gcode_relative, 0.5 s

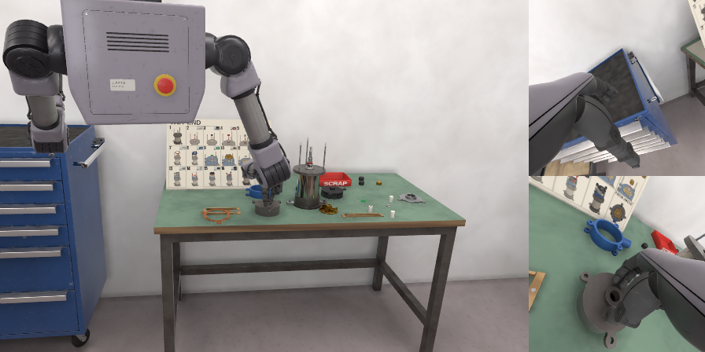R 449 -499 50, 0 0 -100, 83 -56 0, 45, tips 15 17 124, 23 77 125, 5 77 125, -11 40 66, -27 38 59. L 590 285 413, 0 0 -100, -100 0 0, 96, tips 15 12 123, 26 -105 124, 5 -106 125, -16 -106 122, -40 -102 103. Base. Camera -1033 46 653, 90 -32 -30, -32 -95 4

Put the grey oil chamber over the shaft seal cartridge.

T1 G91 G1 X-0.2 Y0.2 Z-0.6 A0.0 B0.0 C0.0 S33.7
T1 M100 (thumb) -0.1 5.2 0.0
T1 M100 (index) -0.3 -6.7 -0.1
T1 M100 (middle) 0.0 -6.4 -0.1
